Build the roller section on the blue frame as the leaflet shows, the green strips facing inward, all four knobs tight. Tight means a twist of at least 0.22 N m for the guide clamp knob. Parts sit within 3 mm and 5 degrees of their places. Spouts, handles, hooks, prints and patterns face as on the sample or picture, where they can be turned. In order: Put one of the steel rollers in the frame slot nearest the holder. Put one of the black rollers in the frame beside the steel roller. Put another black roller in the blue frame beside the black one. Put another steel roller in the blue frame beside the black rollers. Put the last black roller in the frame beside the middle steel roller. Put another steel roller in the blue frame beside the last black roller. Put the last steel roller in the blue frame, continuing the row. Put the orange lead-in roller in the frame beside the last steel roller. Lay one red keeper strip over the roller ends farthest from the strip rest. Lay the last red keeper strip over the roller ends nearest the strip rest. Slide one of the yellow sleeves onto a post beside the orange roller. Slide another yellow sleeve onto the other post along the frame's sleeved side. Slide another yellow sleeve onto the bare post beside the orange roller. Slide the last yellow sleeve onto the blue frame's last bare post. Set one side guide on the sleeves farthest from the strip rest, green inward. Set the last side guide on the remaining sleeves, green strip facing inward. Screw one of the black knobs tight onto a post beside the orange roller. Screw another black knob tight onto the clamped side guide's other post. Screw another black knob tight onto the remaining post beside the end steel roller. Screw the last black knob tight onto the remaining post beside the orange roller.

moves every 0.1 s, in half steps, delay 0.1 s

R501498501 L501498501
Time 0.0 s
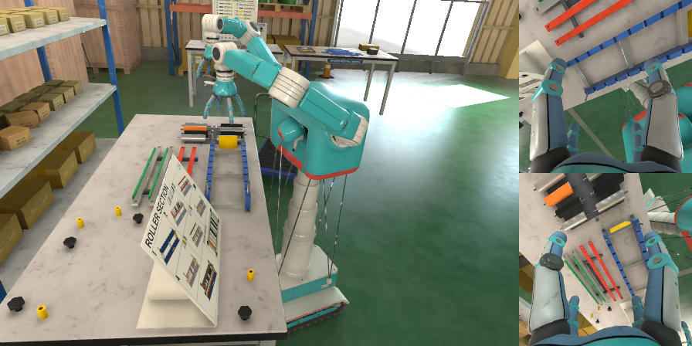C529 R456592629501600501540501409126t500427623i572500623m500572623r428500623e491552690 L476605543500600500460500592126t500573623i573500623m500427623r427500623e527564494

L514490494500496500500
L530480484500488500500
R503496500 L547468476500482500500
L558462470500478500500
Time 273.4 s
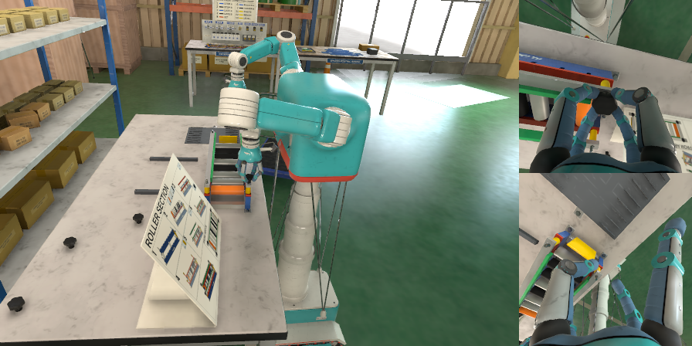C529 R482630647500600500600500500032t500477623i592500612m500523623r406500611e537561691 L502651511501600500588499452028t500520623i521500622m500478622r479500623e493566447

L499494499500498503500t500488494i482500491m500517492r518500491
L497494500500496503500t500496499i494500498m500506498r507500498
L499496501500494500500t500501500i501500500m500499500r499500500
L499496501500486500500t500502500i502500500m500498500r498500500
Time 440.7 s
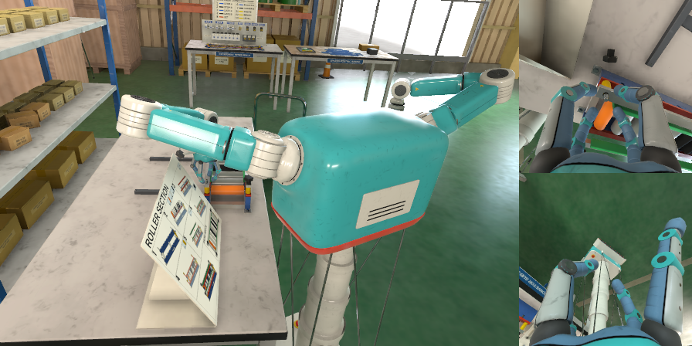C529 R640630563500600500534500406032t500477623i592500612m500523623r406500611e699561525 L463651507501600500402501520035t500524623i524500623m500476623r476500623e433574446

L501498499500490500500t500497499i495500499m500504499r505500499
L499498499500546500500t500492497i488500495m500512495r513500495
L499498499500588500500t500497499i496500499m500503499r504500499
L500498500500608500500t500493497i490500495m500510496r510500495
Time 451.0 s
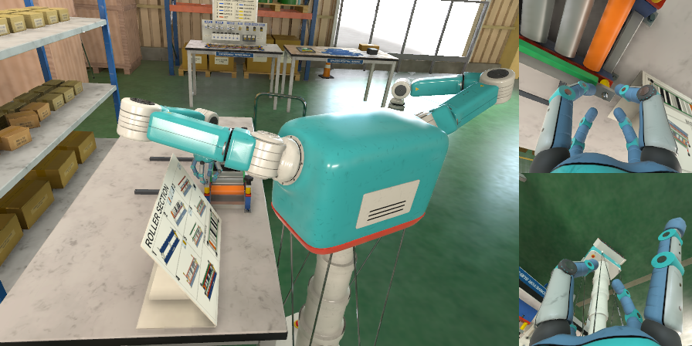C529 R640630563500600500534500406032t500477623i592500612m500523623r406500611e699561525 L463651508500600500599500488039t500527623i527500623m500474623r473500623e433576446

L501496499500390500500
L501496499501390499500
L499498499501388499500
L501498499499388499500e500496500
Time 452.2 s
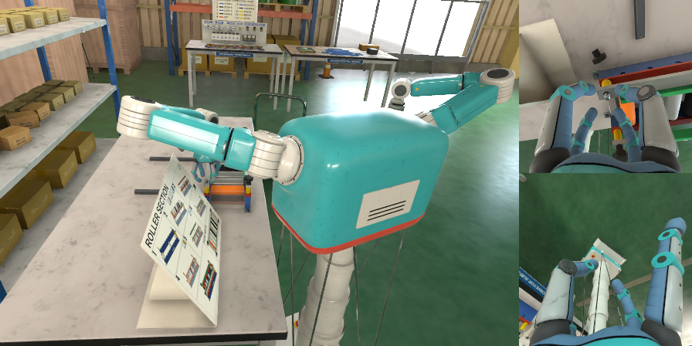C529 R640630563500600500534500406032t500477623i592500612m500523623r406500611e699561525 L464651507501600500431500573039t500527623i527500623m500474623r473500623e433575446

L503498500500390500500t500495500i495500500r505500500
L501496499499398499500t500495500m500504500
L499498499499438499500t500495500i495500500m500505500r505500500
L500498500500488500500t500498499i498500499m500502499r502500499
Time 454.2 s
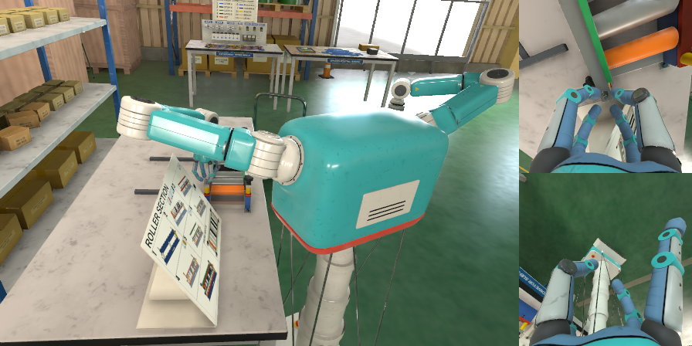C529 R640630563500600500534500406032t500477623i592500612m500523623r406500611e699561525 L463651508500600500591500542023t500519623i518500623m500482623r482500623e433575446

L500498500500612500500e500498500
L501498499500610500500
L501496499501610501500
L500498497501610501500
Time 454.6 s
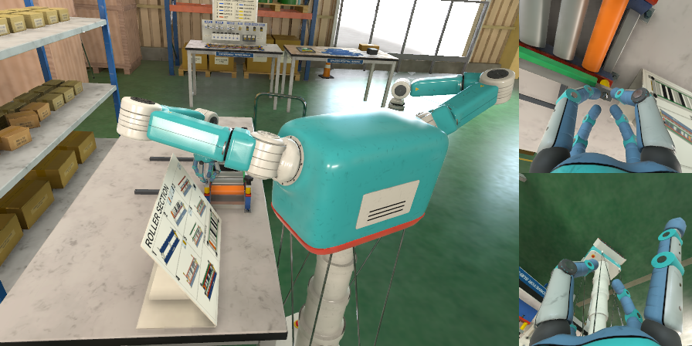C529 R640630563500600500534500406032t500477623i592500612m500523623r406500611e700561525 L464652508501600500593499462023t500519623i518500623m500482623r482500623e433575446

L499498499500612500500
L500498500500604500500e501498504
L501498499500566500500
hold
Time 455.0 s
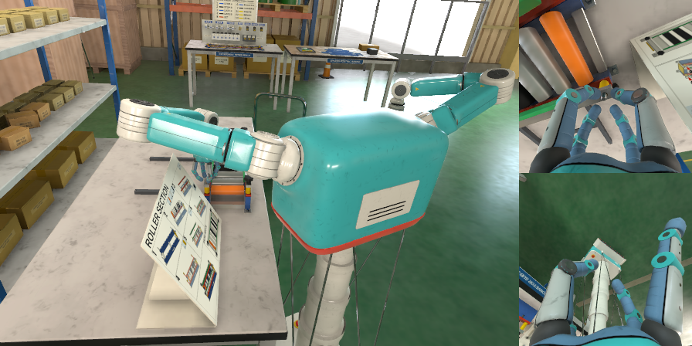C529 R640630563500600500534500406032t500477623i592500612m500523623r406500611e700561525 L463652508501600500538500407023t500519623i518500623m500482623r482500623e433576446

hold
hold
L500498500500498500500t500508500i508500501m500491501r492500501
L500498500500496500500
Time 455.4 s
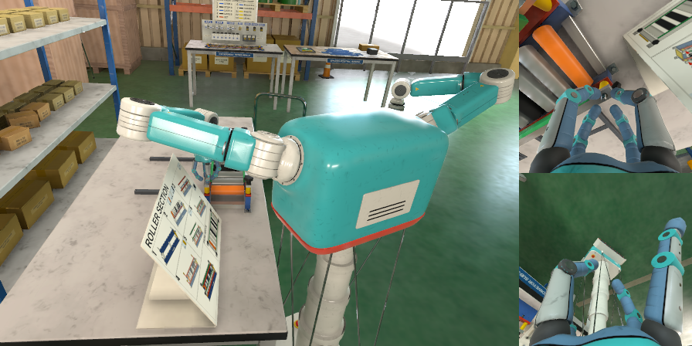C529 R640630563500600500534500406032t500477623i592500612m500523623r406500611e699561525 L464652507501600500528500404024t500519623i518500623m500482623r482500623e433576446

L500498500500496500500i507500500m500493500r493500500
L501498499500488500500
L501498499500452500500
L501498499500414500500r499500500
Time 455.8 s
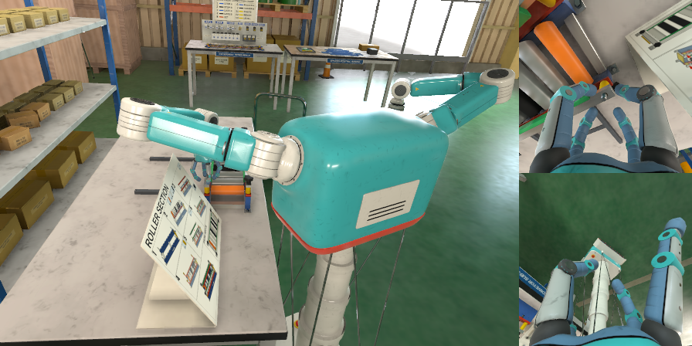C529 R640630563500600500534500406032t500477623i592500612m500523623r406500611e699561525 L464652508501600500536500407039t500527623i526500623m500474623r474500623e433576446

L500498500500394500500
L500498500500390500500e500498500
L499498499500388500500
L501496499500388500500
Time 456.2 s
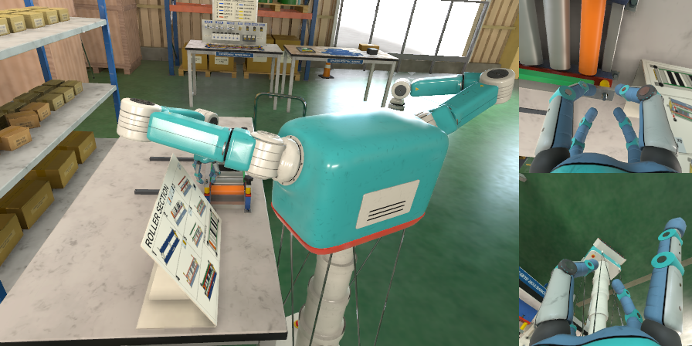C529 R640630563500600500534500406032t500477623i592500612m500523623r406500611e699561525 L463652508500600500591500458040t500527623i526500623m500474623r474500623e433576446

L501496499499388499500e500496500
L501498499499390499500
L500498500500390500500
L500498497500388500500
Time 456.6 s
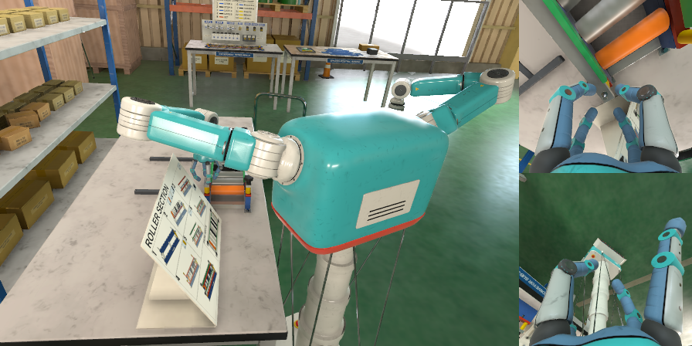C529 R640630563500600500534500406032t500477623i592500612m500523623r406500611e700561525 L464652508501600500593499538040t500527623i526500623m500474623r474500623e433575446

L500498497500388500500e500494497
L501498499500390500500
L500496500500390500500
L500496500500390500500
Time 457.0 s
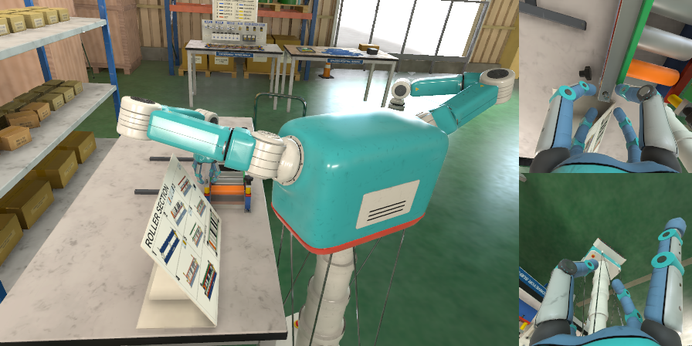C529 R640630563500600500534500406032t500477623i592500612m500523623r406500611e699561525 L464652507501600500536500593040t500527623i526500623m500474623r474500623e433575446

L500498500500388500500e500496500
L501498499500388500500
L501496499499390499500
L501498499499390499500
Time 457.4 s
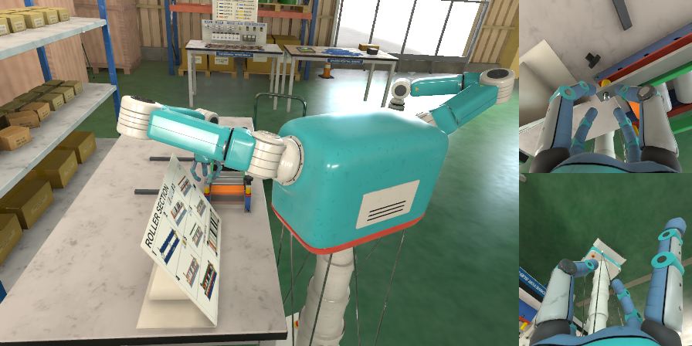C529 R640630563500600500534500406032t500477623i592500612m500523623r406500611e700561525 L464652508500600500456500590040t500527623i526500623m500474623r474500623e433575446

L500498500500388500500e500496500
L500498500500388500500t500495500i496500500m500504500r504500500
L500496500500390500500i495500500r505500500
L500498497499398499500t500495500m500504500r505500500e501496501
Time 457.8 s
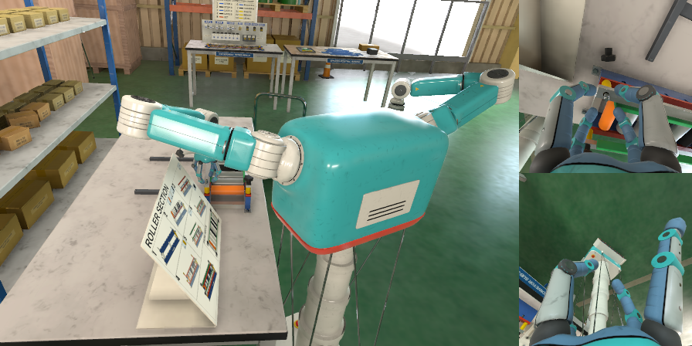C529 R640630563500600500534500406032t500477623i592500612m500523623r406500611e700561525 L464652508501600500405500530036t500525623i525500623m500475623r475500623e433574446

L500498497500438500500t500495500i495500500m500505500r505500500
L500498500500488500500t500499500i499500500m500501500r501500500
L500498500500546500500t500495498i492500497m500507497r508500497
L501498499500588500500t500499500i498500500m500502500r502500500
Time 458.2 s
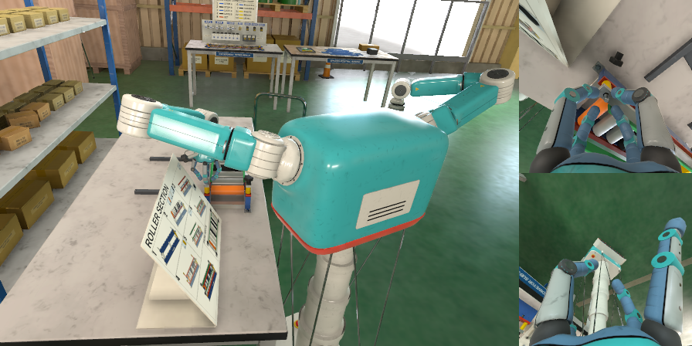C529 R640630563500600500534500406032t500477623i592500612m500523623r406500611e700561525 L463652508501600500400501499028t500520623i521500623m500479623r480500623e433574446

L501498499501608501500t500494498i492500497m500507497r508500497
L501498499501612501500t500490495i486500493m500514493r514500493e500498500
L500498497500612500500t500501501i502500501m500499501r498500501
L500496500500610500500
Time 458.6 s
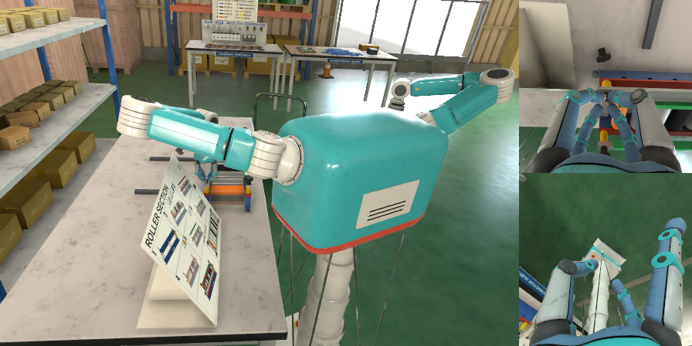C529 R640630563500600500534500406032t500477623i592500612m500523623r406500611e700561525 L464652508501600500429500570010t500512620i510500619m500489619r490500619e433574446

L500498500501610501500
L501498499501610501500t500503501
L501496499500612500500e500498500
L500496500500612500500
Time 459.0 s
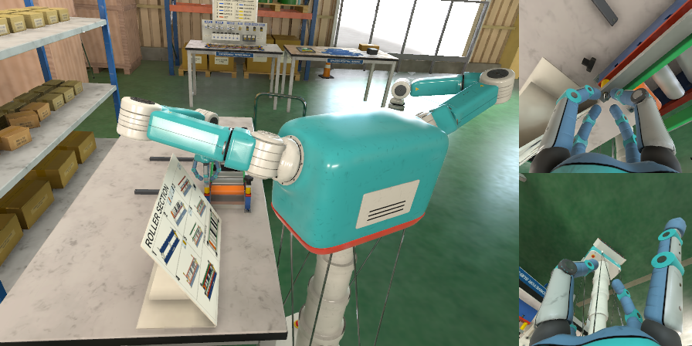C529 R640630563500600500534500406032t500477623i592500612m500523623r406500611e699561525 L464652508501600500502500600023t500519623i518500623m500482623r482500623e433575446

L500498500501610501500
L500498497501610501500
L500498497500612500500e500500500
L501498499500612500500
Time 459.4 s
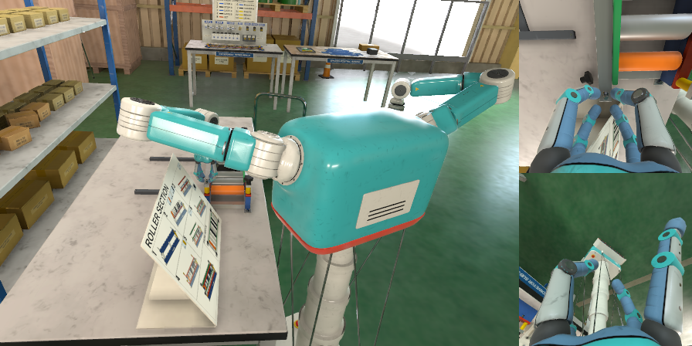C529 R640630563500600500534500406032t500477623i592500612m500523623r406500611e699561525 L463652507500600500574500567024t500519623i519500623m500481623r482500623e433575446

L500498500500610500500
L500498500500610500500
L500498500500612500500e500498500
L501496499501612501500
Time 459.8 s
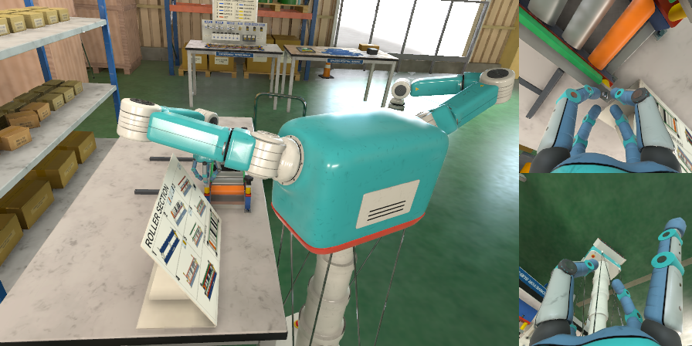C529 R640630563500600500534500406032t500477623i592500612m500523623r406500611e699561525 L463652508501600500600499492024t500519623i519500623m500481623r482500623e433576446

L501496499501610501500
L500498497500610500500
L499498499500610500500e500498500
L500498500500604500500
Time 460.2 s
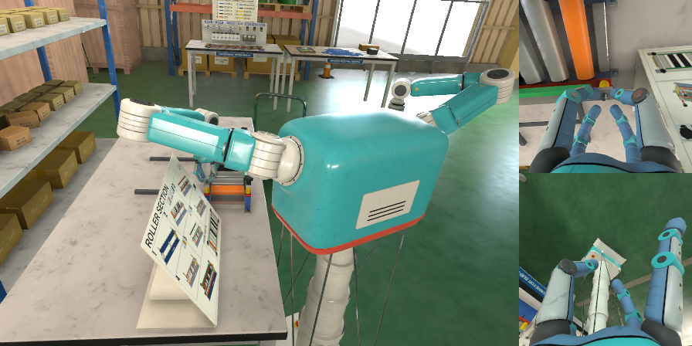C529 R640630563500600500534500406032t500477623i592500612m500523623r406500611e700561525 L463652507501600500563500422024t500519623i519500623m500481623r482500623e433576446

L500496500500566500500
L501498499500524500500
hold
hold
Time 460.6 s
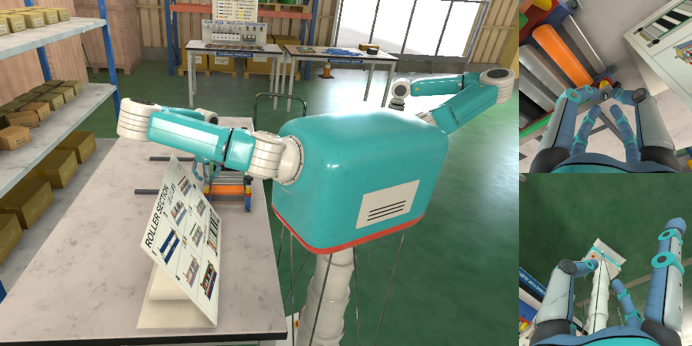C529 R640630563500600500534500406032t500477623i592500612m500523623r406500611e699561525 L463652508501600500528500404024t500519623i519500623m500481623r482500623e433576446

L501498499500536500500t500497499i497500499m500503499r503500499
L501498499500570500500t500493497i491500496m500509496r509500496
L500498500501584501500t500497499i497500499m500503499r504500499
L500498500501578501500t500502501i502500501m500498501r498500501
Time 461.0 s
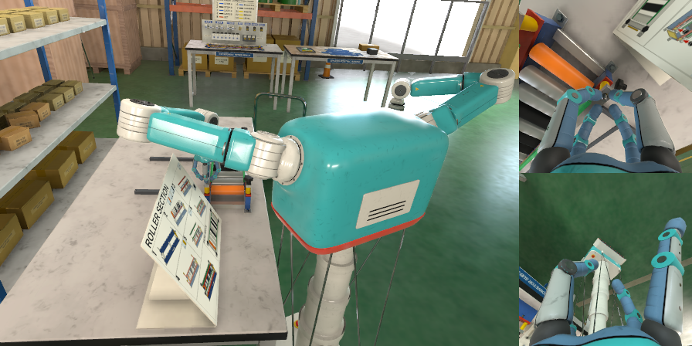C529 R640630563500600500534500406032t500477623i592500612m500523623r406500611e699561525 L464652508501600500495500400015t500515622i514500621m500486621r486500621e433576446

L500498497500550500500e501496501
Li503500502
L500496500
L500496500500500500500
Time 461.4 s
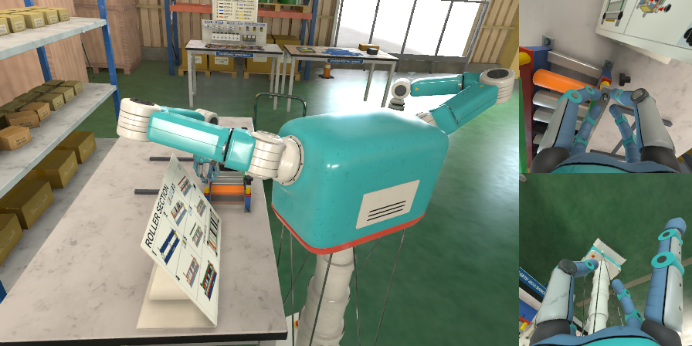C529 R640630563500600500534500406032t500477623i592500612m500523623r406500611e699561525 L463652508501600500466500406022t500518623i518500623m500483623r483500623e433576446

hold
hold
L501498499500498500500t500504500i504500500m500495500r495500500
L501498499500496500500t500509500i509500500m500491500r491500500
L501498499500494500500
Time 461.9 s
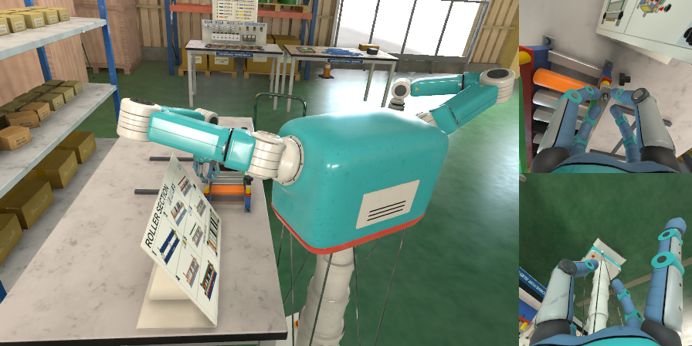C529 R640630563500600500534500406032t500477623i592500612m500523623r406500611e700561525 L463652508501600500467500406026t500520623i519500623m500481623r481500623e433576446

L501498499500490500500
L500498500500460500500
L500498500500426500500
L499498499500410500500
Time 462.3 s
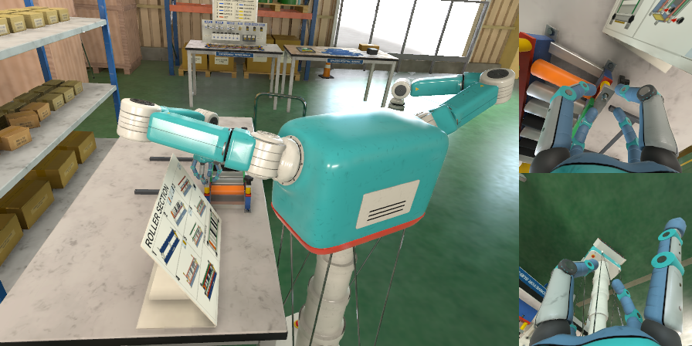C529 R640630563500600500534500406032t500477623i592500612m500523623r406500611e700561525 L463652508501600500487500401039t500527623i526500623m500474623r474500623e433576446

L500498497500408500500
L501496499500408500500e501494501
L501496499500408500500
L501498499500408500500
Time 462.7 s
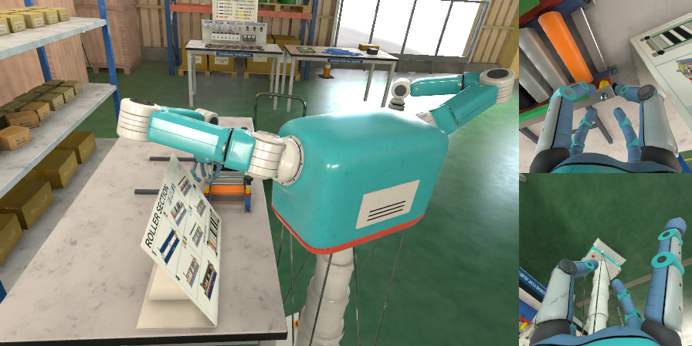C529 R640630563500600500534500406032t500477623i592500612m500523623r406500611e700561525 L463652508500600500553500415040t500527623i527500623m500473623r474500623e433576446

L499498499500408500500t500496500i495500500m500503500r504500500
L500498500501406499500t500495500i494500500m500504500
L501498499501414499500t500495500r505500500e500494497
L501498499499448499500t500495500i495500499m500504500r505500500
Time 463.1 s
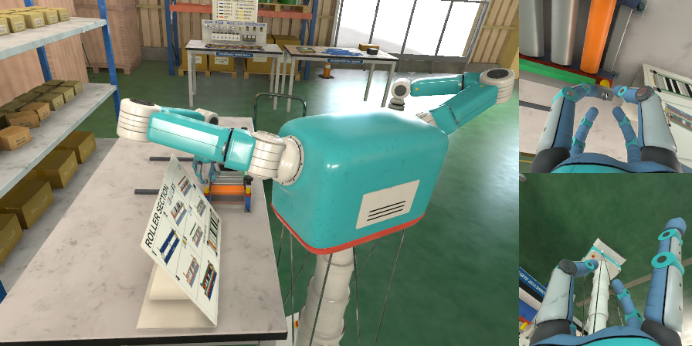C529 R640630563500600500534500406032t500477623i592500612m500523623r406500611e700561525 L463652508500600501594500467034t500523623i523500624m500476623r476500623e433576446

L500496500500492500500t500495500i496500499m500504500r505500500
L500498500500536500500i497500500m500504500r504500500
L500498497500568500500t500499500i499500500m500501500r501500500
L501498499500584500500t500495498i492500497m500507497r507500497
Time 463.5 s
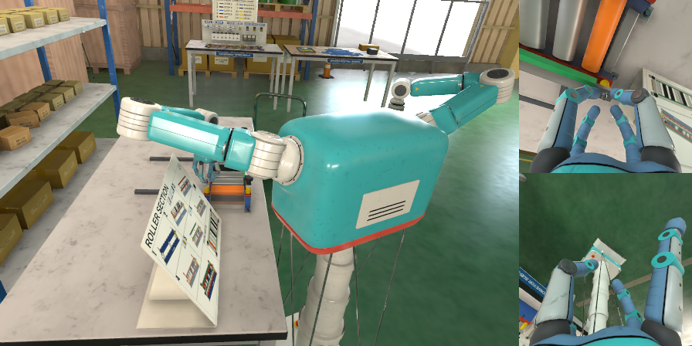C529 R640630563500600500534500406032t500477623i592500612m500523623r406500611e700561525 L463652508501600500593499463024t500518623i519500623m500480623r481500623e433575446

L501496499501580501500t500499500i499500500m500502500r501500500
L500496500501550501500t500500501
L499498499500518500500t500502501
hold
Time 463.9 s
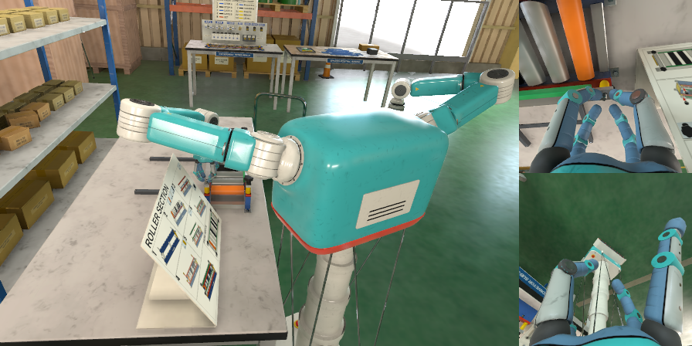C529 R640630563500600500534500406032t500477623i592500612m500523623r406500611e700561525 L463652508500600501567500426021t500517623i517500623m500482622r483500623e433576446

hold
L501498499500534500500e500496500
L501498499500570500500
L501496499501584501500
